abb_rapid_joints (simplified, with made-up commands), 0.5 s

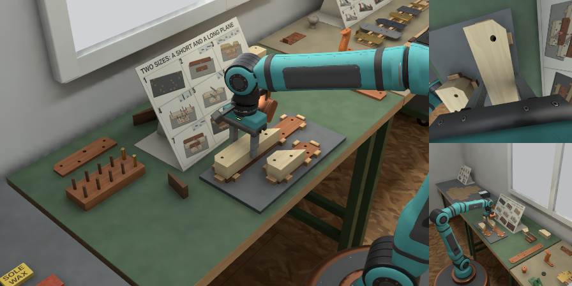R joints 13 -14 119 0 75 107, 490 -103 907, -1 -1 -100, 86 -50 0, 56. Base. Camera 340 978 1730, 17 -79 -60, -98 -20 -1
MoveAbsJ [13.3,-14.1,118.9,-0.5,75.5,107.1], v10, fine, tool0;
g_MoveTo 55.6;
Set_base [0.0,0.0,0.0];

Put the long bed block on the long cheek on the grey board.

MoveAbsJ [13.3,-14.0,119.2,-0.5,75.2,107.1], v10, fine, tool0;
g_MoveTo 45.6;
Set_base [-0.1,0.0,0.0];
